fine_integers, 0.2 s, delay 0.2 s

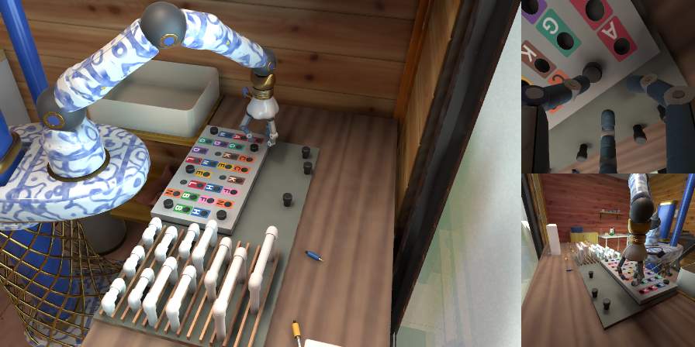R 546 185 89, 0 0 -100, 100 8 0, 47, tips 0 -32 147, 27 16 146, -27 16 147. Base. Camera 540 -948 920, 0 76 -65, 100 0 1
54643,18465,8894,21281,23074,-5,4733,0,-3197,14659,2740,1594,14641,-2717,1558,14654,0,0,0

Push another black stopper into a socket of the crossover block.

63214,18464,10532,21277,23078,-18,4846,0,-3229,14658,2839,1669,14635,-2759,1569,14671,-11,-13,0
